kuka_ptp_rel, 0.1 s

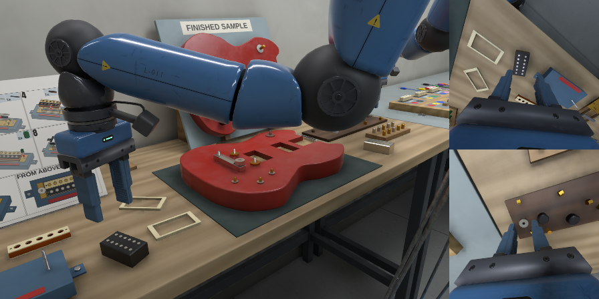R joints 45 28 63 0 -91 -29, 450 -579 58, 0 0 -100, 27 96 0, 32. L joints 33 13 93 0 -106 -19, 446 450 103, 0 0 -100, -24 97 0, 48. Torso joints 805. Base. Camera 13 624 340, 67 -66 -35, -71 -70 -5

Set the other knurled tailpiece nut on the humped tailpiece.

R: PTP_REL {A1 -0.04, A2 0.57, A3 -2.34, A4 0.00, A5 1.76, A6 0.03}
